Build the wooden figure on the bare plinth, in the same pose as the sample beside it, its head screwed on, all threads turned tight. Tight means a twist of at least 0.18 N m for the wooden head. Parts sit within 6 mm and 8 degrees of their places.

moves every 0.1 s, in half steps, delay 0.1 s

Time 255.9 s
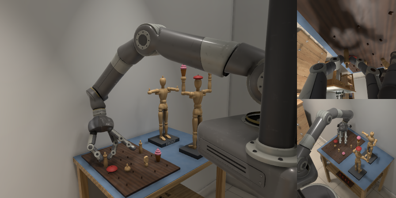C511 R451597451515590460597494523012t500482676i530624657m500517678r470623658e504481426

Rt500505498i500498502m500492497r500500499
Rt500508496i500493506m500485494r500496503
Rt500511495m500482492r500492506
Ri500492506r500492506
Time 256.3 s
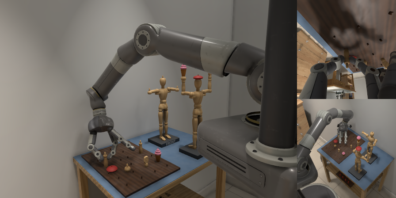C511 R451597451515590460597494523009t500483676i530623659m500516678r470620661e504481426

Rt500512496i500492506m500483493r500495504
Ri500492506r500498501
Rt500511496i500492505
Ri500492505r500500499
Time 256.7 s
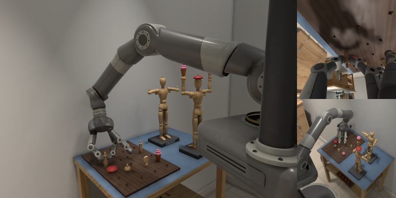C511 R451597451515590460597494523008t500484676i530613666m500515678r470608670e504481426

R500496500i500492505r500502499
R502484501i500492505
R504466500i500492505
R511444500500496500500
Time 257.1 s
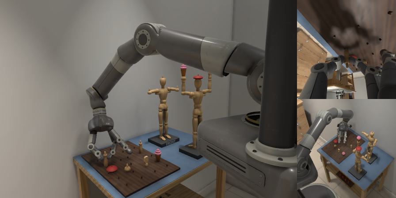C511 R451596451515590460597494523008t500484676i530604672m500515678r470605672e505480425

R522426499500494500500
R532412501500492500500
R537406503498490499500
R543406505499488497500
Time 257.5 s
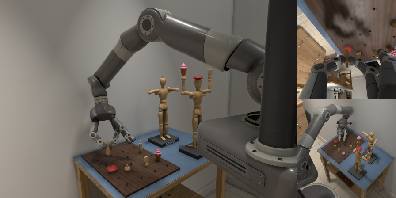C511 R455581451516591461596494527008t500484676i530598675m500515678r470607671e509468423

R546406508499488497500
R550406510498486499500
R551410512498486499500
R554414520499484497500
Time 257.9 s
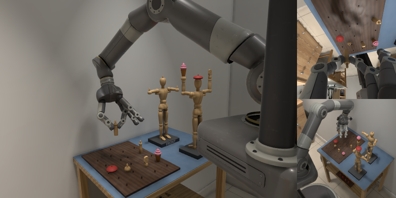C511 R465560452520591463593494536008t500484676i530598676m500515678r470607671e517454419

R557418523499484497500
R560420528499484497500
R564424534499484497500
R568432542499482497500
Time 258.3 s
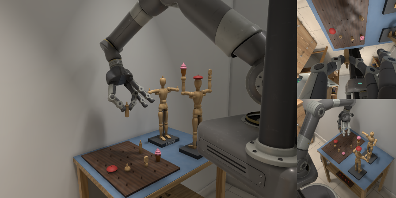C511 R477542457524591465589494546008t500484676i530598676m500515678r470607671e526444416

R569440549499482497500
R572448554499482497500
R572454559499484497500
R573460563499484497500
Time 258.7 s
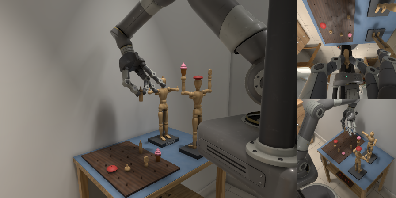C511 R493528467529590469582494557008t500484676i530598676m500515678r470607671e534439416

R571466567501484498500
R570474571500484500500
R569478572500484500500
R569484574501484498500
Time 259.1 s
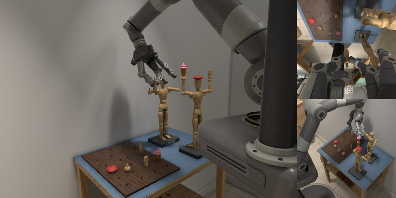C511 R508520482533590472574494567008t500484676i530598676m500515678r470607671e539438420

R566488575501486498500e518520539
R562492580501486498500
R561496584501488498500
R552500579500490500500
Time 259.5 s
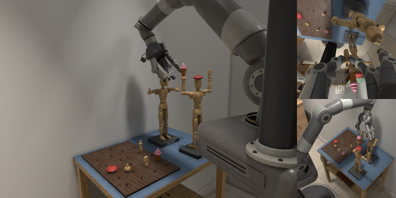C511 R523517499536590476566493575008t500484676i530598676m500515678r470607671e542442428

R544504572500492500500
R537506561501492498500
R533508550
R527506538502496501500
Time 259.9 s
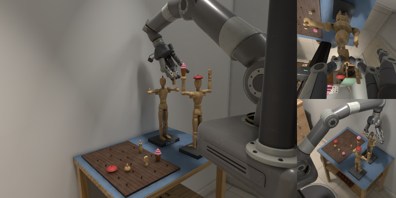C511 R533518515538590478561494579008t500484676i530598676m500515678r470607671e544451439

R521504525
R512502513
R506502507
hold
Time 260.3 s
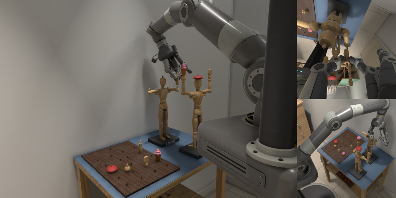C511 R538519521538590479560493580008t500484676i530598676m500515678r470607671e545455443

hold
hold
hold
R497502501
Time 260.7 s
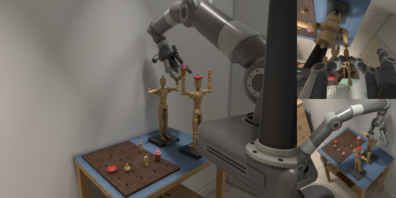C511 R538519521538590479560493580008t500484676i530598676m500515678r470607671e545455443

R497504501501500498500
R499504504
R499504504
R499504502
